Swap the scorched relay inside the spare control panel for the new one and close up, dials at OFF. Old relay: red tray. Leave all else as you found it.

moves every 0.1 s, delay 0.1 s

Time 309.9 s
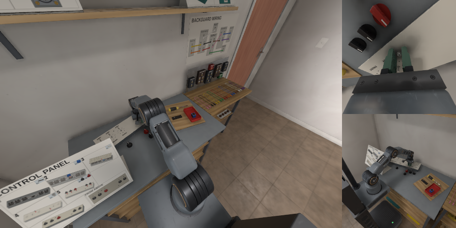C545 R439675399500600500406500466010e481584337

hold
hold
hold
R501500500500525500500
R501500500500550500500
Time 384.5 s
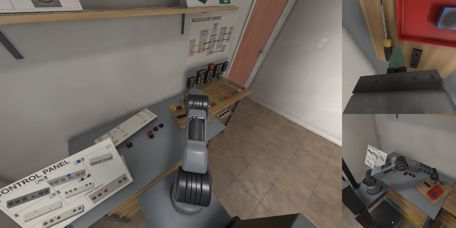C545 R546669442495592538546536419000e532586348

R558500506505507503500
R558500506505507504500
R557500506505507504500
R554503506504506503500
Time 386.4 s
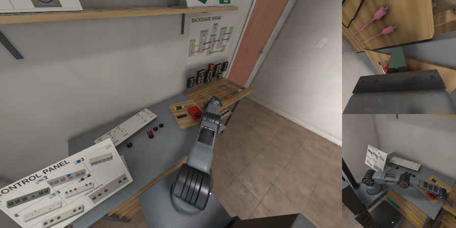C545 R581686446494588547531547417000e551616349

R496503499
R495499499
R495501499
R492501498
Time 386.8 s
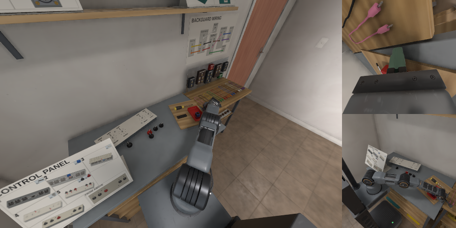C545 R579688445494588548531547417000e551614349

R487500497
R485500497
R485500497
R485500497
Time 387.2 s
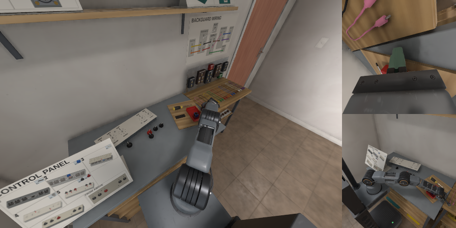C545 R575688444494588548531547417000e549608349

R485500496
R486500496
R487500496
R491500498
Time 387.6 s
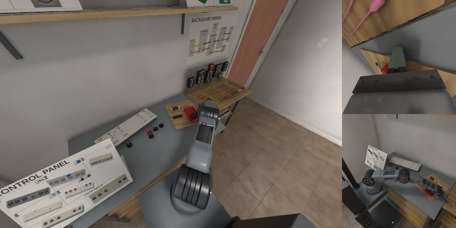C545 R569688443494588548531547417000e546602349

hold
hold
hold
R502498501
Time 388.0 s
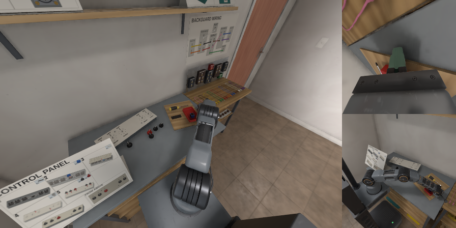C545 R568688442494588548531547417000e546602349

R504494502
R504483502
R503472501
R501466500
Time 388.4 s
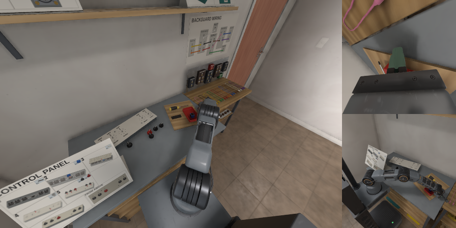C545 R569681443494588548531547417000e546599348

R500467499500500500530
R493472497499499500500
R484479493497498499500
R469491486495495497500
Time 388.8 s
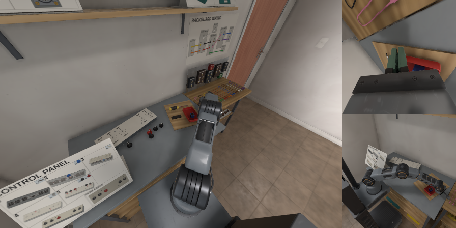C545 R566670442494588546533546417012e544589346

R457500481493494496500
R451505478492493496500
R451505478492493496500
R451505478493493496500
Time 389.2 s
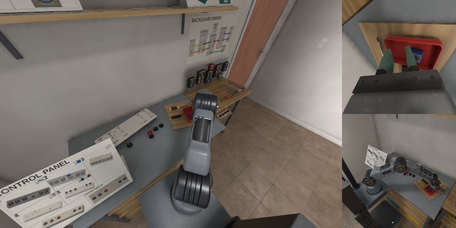C545 R548671433495593537543535417030e534580344

R451505478493492496500
R451505478492492497500
R451505478492493497500
R452505478492493497500
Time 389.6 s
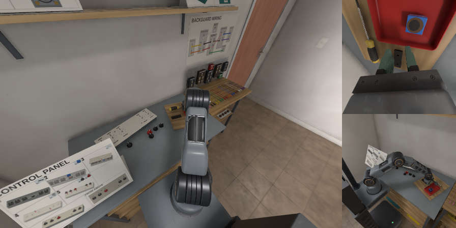C545 R525673422497597525555523419030e524574342

R451504477492492497500
R451505477492492498500
R451505478492492498500
R451505478492492498500
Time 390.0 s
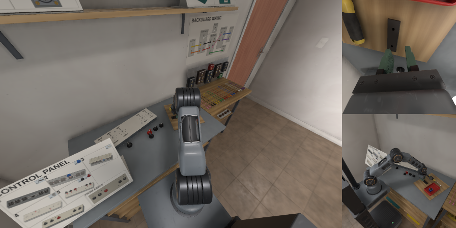C545 R507674414498599515563513423030e514572341

R451504478492492499500
R451504477492492499500
R453505478492493499500
R462510483494494499500
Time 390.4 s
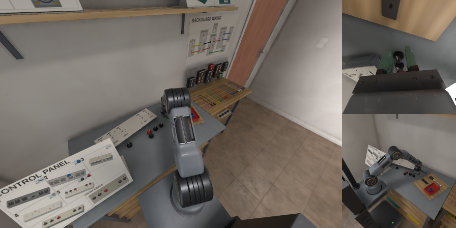C545 R487676405500600504572503430030e504572339

R474513488496496500500
R487511494497498500500
R495506498
hold
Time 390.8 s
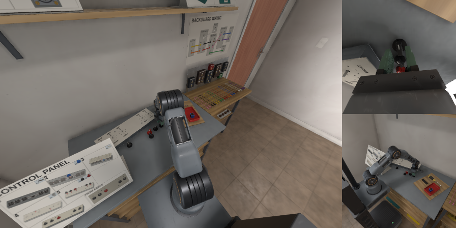C545 R480680402500600500574499433030e499575340

hold
hold
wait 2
R501508500500501500500
R501516499500502500500
